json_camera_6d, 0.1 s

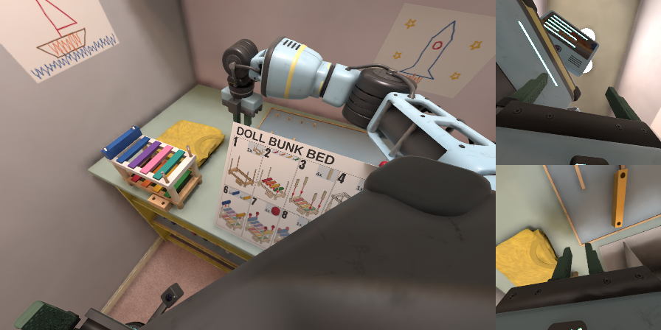R -17 -121 636, 0 64 76, 82 44 -37, 26. L -145 165 181, 17 -70 -69, -93 -35 12, 110. Base. Head -30 50. Camera 550, 0 -64 -77
{"right": {"position": [-0.017, -0.121, 0.636], "rotation": [0.574, -0.625, 0.529, 0.819, 0.440, -0.368], "gripper": 0.026}, "left": {"position": [-0.145, 0.165, 0.181], "rotation": [0.327, -0.618, 0.715, -0.929, -0.350, 0.123], "gripper": 0.110}, "base": [0.000, 0.000, 0.000], "head": [-0.525, 0.871]}

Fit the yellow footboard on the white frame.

{"right": {"position": [-0.019, -0.121, 0.635], "rotation": [0.573, -0.626, 0.530, 0.820, 0.440, -0.367], "gripper": 0.026}, "left": {"position": [-0.147, 0.165, 0.180], "rotation": [0.327, -0.618, 0.715, -0.929, -0.348, 0.124], "gripper": 0.110}, "base": [-0.031, -0.019, -0.084], "head": [-0.525, 0.871]}
